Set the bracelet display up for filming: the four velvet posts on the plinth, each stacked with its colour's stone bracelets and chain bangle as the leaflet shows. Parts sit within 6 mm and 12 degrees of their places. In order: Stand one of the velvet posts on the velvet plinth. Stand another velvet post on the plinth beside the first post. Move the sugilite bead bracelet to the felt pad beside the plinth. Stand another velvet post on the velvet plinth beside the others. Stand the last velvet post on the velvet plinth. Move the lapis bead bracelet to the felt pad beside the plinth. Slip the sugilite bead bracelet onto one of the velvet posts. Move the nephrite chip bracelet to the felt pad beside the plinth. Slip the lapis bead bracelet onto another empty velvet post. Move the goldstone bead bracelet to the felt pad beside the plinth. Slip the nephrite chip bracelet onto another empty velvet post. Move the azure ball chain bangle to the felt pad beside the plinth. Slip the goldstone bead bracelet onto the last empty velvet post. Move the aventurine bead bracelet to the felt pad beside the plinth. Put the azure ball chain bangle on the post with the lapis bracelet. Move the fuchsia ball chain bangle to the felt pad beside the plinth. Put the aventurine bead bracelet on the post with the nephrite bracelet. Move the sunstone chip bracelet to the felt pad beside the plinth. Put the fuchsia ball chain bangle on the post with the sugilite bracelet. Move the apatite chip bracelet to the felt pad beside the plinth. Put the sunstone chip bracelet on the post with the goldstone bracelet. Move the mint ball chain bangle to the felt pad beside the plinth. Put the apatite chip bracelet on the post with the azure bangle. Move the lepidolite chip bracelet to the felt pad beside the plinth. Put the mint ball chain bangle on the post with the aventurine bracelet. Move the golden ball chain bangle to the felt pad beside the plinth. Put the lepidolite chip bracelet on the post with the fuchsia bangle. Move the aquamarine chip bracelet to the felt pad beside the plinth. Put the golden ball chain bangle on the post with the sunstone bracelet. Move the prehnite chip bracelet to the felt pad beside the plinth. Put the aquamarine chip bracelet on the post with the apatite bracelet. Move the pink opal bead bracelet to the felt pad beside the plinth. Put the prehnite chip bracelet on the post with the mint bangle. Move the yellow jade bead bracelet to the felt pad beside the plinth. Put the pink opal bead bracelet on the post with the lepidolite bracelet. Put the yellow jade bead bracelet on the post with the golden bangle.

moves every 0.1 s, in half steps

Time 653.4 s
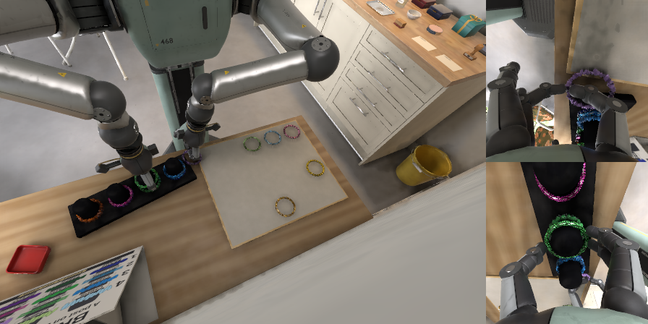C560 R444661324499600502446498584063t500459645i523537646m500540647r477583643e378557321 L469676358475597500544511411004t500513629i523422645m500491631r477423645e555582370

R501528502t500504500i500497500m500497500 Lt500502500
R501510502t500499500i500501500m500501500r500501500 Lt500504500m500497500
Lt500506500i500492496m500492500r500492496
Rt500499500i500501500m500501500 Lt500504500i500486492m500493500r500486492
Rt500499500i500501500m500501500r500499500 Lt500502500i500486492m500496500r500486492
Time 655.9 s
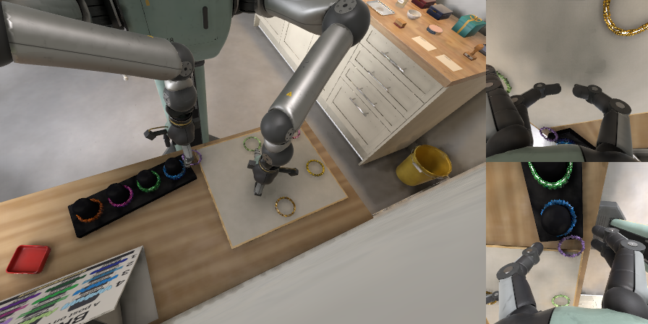C560 R468656345487599494446498584077t500451645i523547647m500547647r477600631e422548320 L534670327497599513481513403016t500517629i523397629m500484631r477398629e565564378

R537532534498500505500 L593496458497528492500
R531528530497500503500 L582496462497526492500
R525522525497500503500 L564496472497520492500
R514514516 L537498483498512494500
R505506509 L513498495
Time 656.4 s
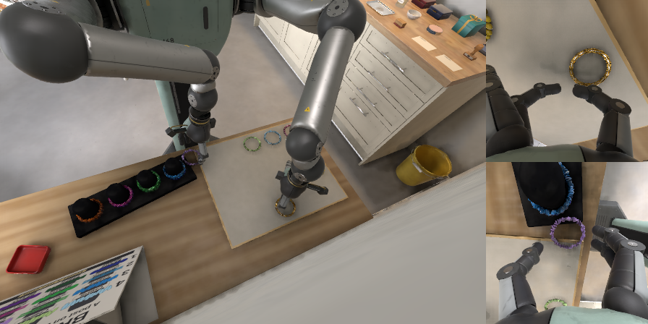C560 R476663352483598491446498584077t500451645i523547647m500547647r477600631e438553323 L554669318505599512462513408016t500517629i523397629m500484631r477398629e561563375

hold
hold
R498498501
hold
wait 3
R496498501 L496498501
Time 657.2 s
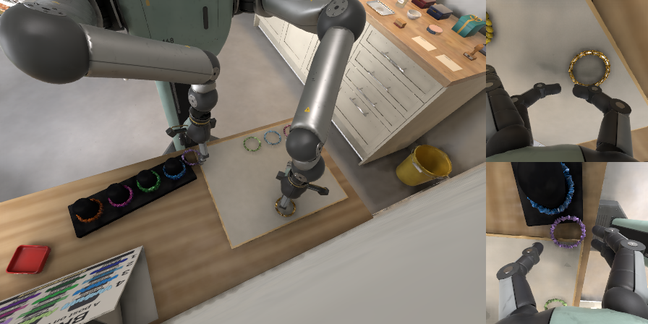C560 R476663352483598491446498584077t500451645i523547647m500547647r477600631e438553322 L554669318505599512462513408016t500517629i523397629m500484631r477398629e561563375

hold
hold
R498500501
hold
R496506501 L503506501
R492520503499500498500e501510497 L512518498
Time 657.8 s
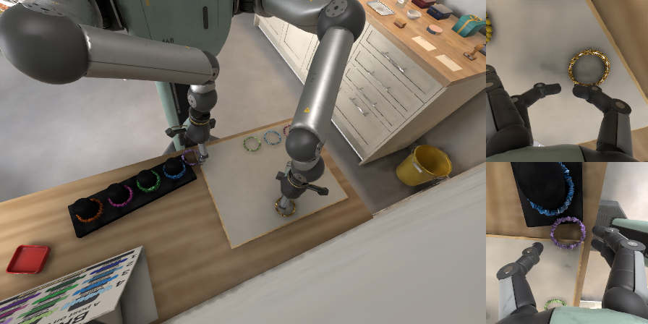C560 R476664352483598491446498584077t500451645i523547647m500547647r477600631e438554322 L554670318505599512462513408016t500517629i523397629m500484631r477398629e561563375

R490532501 L518530496e499538492
R492538501 L518538496
R496530501t500503500i500497500m500497500r500503498 L512534498t500497500m500503500
R499516503t500507500i500493500m500493500 L503516501t500495500m500505500
Rt500510500i500490500m500490500 L499502503500500500500m500505500
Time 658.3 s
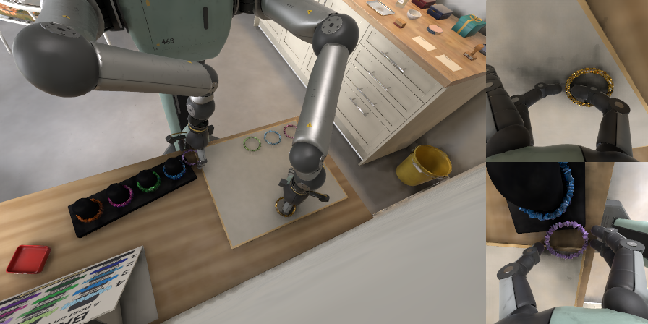C560 R475672352484598491446499584072t500454645i523544647m500544647r477601630e439559321 L557677316505599512462513408011t500515628i523397629m500486631r477398629e561570374

Rt500510500i500490500m500490500 L499502504t500497501m500505500
Rt500498500i500495500m500501500 Lt500498501m500505500
Rt500502500i500499500m500498500 Lt500498501m500505500
Rt500508499i500496499m500494499r500496503 Lt500497501m500505500
Rt500514498i500492499m500490499r500494505 Lt500500499m500504497
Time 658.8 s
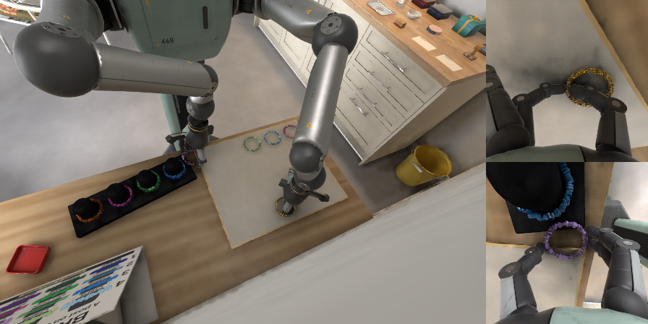C560 R474672352484598491446499584067t500456645i523538647m500541647r477601630e439559321 L557677316505599512462513408002t500511629i523397629m500491631r477398629e561570374

Rt500515498i500491499m500489499r500494505 Lt500499498i500502502m500505496r500502502
Rt500515498i500490499m500488499r500494505 Lt500496498i500504503m500508496r500504503
Ri500489499r500494505 Li500504504m500507497r500504503
R499488503r500493505 L494490506500498500500i500504503r500504503
R501472504r500493504 L483474512500496500500t500495498i500506504m500508496r500506505
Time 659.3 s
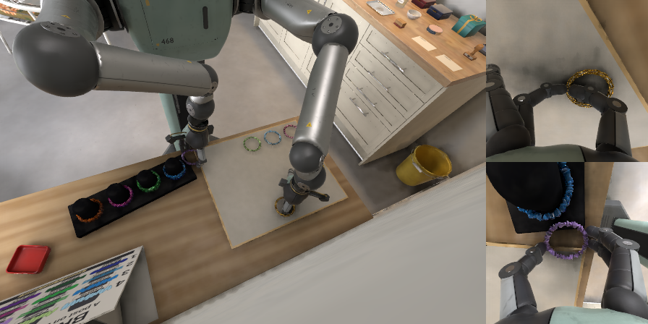C560 R474671352484598491446499584065t500458645i523537647m500541647r477592638e439558321 L557677317505599512463513408001t500512628i523402633m500493631r477402633e561570374

R501450502501500497500r500493504 L459466522501490502500t500494497i500505504m500509495r500506504
R495428498503500497500r500493504 L426472538502480506500i500506504m500510494r500505504
R479420488502500495500r500493504 L402482548503472508500t500493496i500505504m500511494r500504502
R464424474502500495500 L398486549501472508500m500512493r500504503
R451442462505500496500e399462496 L397490550501472508500t500492495i500504502
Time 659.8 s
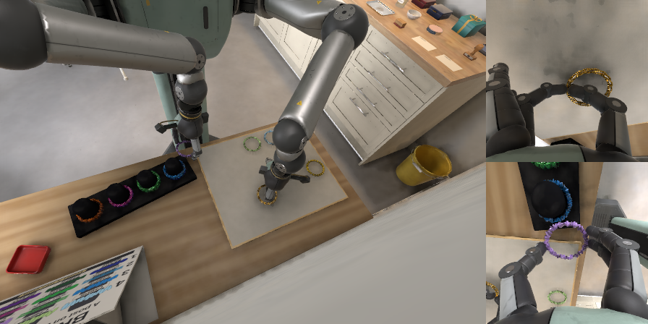C560 R471653349487599493446499584065t500458645i523537647m500541647r477582644e425546321 L538671326498599513480512403001t500512629i523409639m500493631r477410639e566567378

R440466453505500496500r500497501e392482494 L397492550501470510500t500491495i500501500m500513492r500504502
R431488447504502494500e388502494 L398494549501470510500t500491494i500501501m500514491r500502501
R427496440504502494500 L397496550501470508500t500490494i500503502r500502501
R423500442502500495500 L395498551501470508500m500515490r500503501e498522494
R426500443502500495500 L397500552501472508500t500490493i500501501m500516489r500504502e493520492
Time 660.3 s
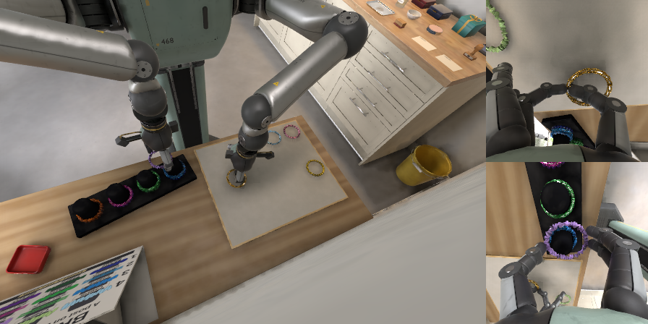C560 R453649334493600497446499584065t500458645i523537647m500541647r477578645e393546321 L510670339487599511507511401001t500511629i523414641m500493631r477414641e569572379

R428502444503500497500 L399498551499472509500t500489493i500502501e488524489
R426504443503500497500 L398498554499470509500t500489492i500501500m500517488r500503502e489526487
R428504444502500495500 L399498551497470510500t500488492i500500499m500518488
R429506446502500495500 L398502554497470510500i500502501m500519487r500503502
R437502452503500497500 L406498547498472507500t500487491i500505502r500503501
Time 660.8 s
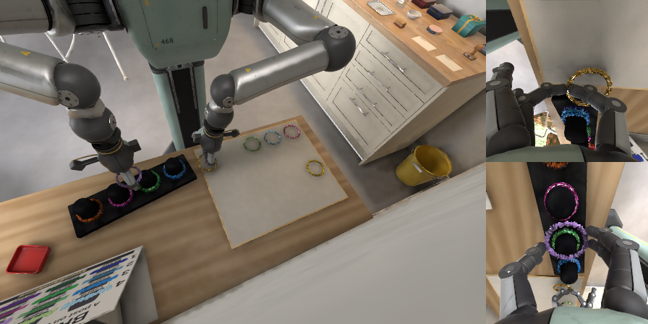C560 R435650319497600500446498584065t500458645i523537647m500541647r477578645e367554328 L484670352479598504530511405001t500511629i523415641m500493631r477418643e563578375

R448502459501500497500 L419498542498476507500
R465502472 L445498531498484505500i500505502r500502501
R485500488500500500500 L476500517
R497496497
hold
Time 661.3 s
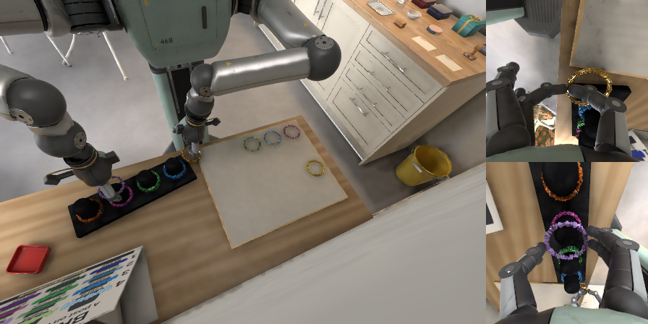C560 R425651311500600502446498584065t500458645i523537647m500541647r477578645e359557332 L469670359475597499544511411001t500511629i523421644m500493631r477421645e557582371

R501498504 L501498502
hold
hold
hold
hold
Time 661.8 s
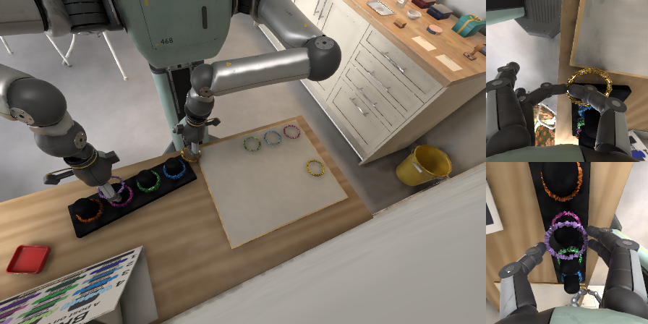C560 R424651311499600502446498584065t500458645i523537647m500541647r477578645e359558332 L469670359475597499544511411001t500511629i523421644m500493631r477422645e557582371

R503498503 L505498502
R503498503
hold
R501496504 L501500504
hold
R501500504 L501502502
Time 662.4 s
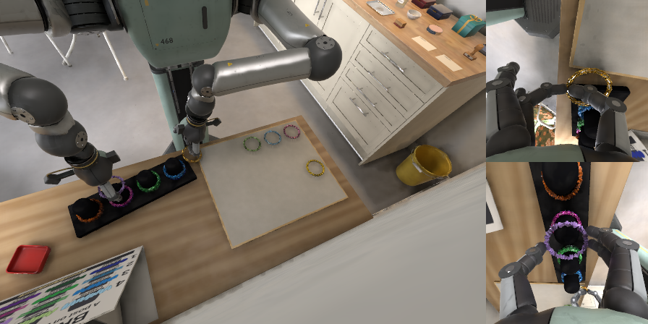C560 R425651311499600502446498584065t500458645i523537647m500541647r477578645e359557332 L469670359475597499544511411001t500511629i523421644m500493631r477422645e557582371

R501514502e507500496 L498520501
R501530502e508504493 L496538501t500490493m500515491r500501500
R501536502 L498530501t500497498m500505497r500501500
R499538503 Lt500501500m500500501r500499500
R499540503 Lm500499500r500499500
